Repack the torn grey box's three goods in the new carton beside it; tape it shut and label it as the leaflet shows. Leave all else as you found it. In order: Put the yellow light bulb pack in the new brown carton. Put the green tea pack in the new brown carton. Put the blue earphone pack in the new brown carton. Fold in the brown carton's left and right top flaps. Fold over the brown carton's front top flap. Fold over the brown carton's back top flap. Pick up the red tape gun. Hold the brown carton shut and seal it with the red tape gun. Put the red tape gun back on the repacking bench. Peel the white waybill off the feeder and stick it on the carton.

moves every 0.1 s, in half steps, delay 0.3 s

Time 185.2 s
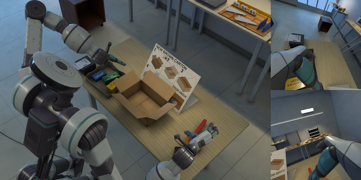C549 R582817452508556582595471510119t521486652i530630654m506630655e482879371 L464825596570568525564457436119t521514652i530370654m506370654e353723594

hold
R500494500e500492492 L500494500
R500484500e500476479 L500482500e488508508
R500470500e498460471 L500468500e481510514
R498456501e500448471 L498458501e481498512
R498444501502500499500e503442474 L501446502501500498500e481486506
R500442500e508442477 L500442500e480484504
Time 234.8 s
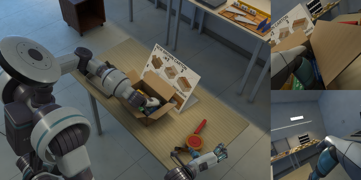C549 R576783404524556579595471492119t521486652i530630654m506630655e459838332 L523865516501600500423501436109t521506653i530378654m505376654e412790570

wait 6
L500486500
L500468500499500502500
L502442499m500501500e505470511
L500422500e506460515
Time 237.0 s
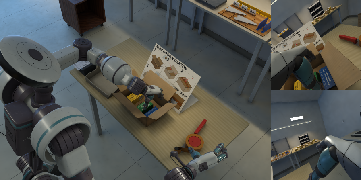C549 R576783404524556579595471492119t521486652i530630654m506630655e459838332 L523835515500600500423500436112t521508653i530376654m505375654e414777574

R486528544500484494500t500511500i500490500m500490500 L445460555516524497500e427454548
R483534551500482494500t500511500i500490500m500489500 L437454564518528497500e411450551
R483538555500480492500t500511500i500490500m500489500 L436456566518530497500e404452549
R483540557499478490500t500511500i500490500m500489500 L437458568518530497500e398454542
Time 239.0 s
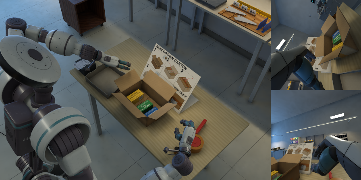C549 R556823463480554582563443553026t521534653i530579655m506581654e460848352 L467819580539579548411519542116t521510653i530374654m505374654e317747588

R485538556500480492500t500499500i500501500m499500500e524504541 L534546467520530496500
R485534550500482492500t500500501i500499500m499500500e521504538 L538550460518528497500
R486530546500484492500t500504500i500498500m500499500 L538550458518526499500
R490524536498486494500t501510498i500494498m501497499 L532538466514522498500
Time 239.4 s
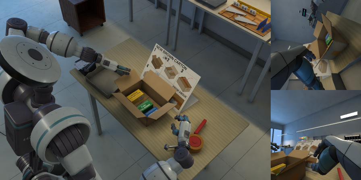C549 R552831474473556579552440561022t522537652i530578654m506580654e464849359 L471826578550572548422514561116t521510653i530374654m505374654e319748589

R491518528499490496500t500499500i500502500m501501500 L522526475510516497500
R494508516499494498500i500504501 L511512488506508498500
Rm500502501
L499500498
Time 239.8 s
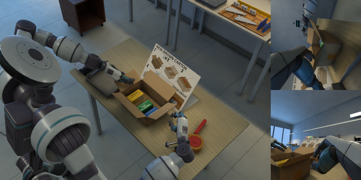C549 R550837483467557575541438566015t522542652i530575653m506578654e468850366 L479835570560565547434507575116t521510653i530374654m505374654e329753591

hold
R500502500
R489504512 L510498491
R474506524500502500500 L522494477
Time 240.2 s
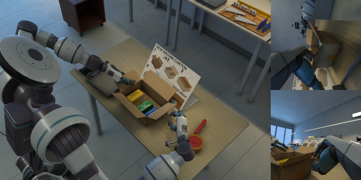C549 R549838485466558574540437567024t521536653i530580655m506580654e469850367 L480836569561564546436506577116t521510653i530374654m505374654e331755591

R464488533 L530486466500502500500
R463464538500502500500 L533480463
R463452544 L532472466
R460458549 L529468464
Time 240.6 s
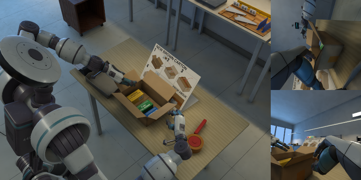C549 R545838488466558574540438567024t521536653i530580655m506580654e467851368 L483835565561564546436506577116t521510653i530374654m505374654e333756592

R457470554 L529466463
R457480558 L531468462e539486505
R460492562 L533474461t502497501
R467502566i501502501 L536478458
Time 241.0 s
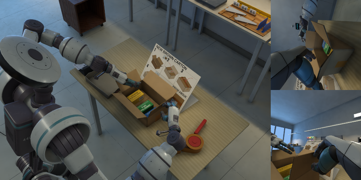C549 R536829500467558574541438567024t521535653i529579654m506580654e466852372 L490828557561564546437505577118t520512652i530374654m505374654e342754594

R481518570 L535488455t502497501
R493524571 L535492455
R501534566t500501500e493510556 L530500454
R503544560e490508551 L526506453
